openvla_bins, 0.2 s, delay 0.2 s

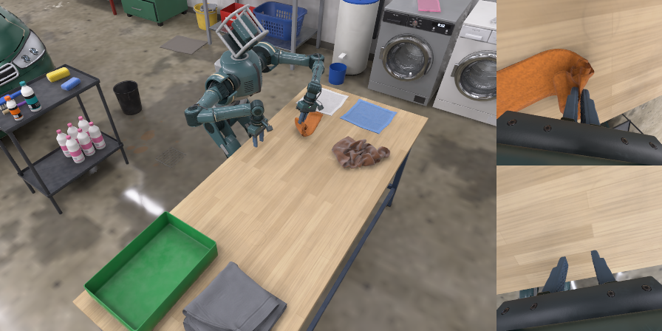R 52 -120 1857, 5 72 69, -59 58 -56, 42. L 301 -249 2080, -25 81 54, -83 10 -55, 7. Base. Camera 1350, -4 -72 -69

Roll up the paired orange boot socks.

128 128 128 128 128 128 97 136 125 133 119 113 130 13 128 128 128
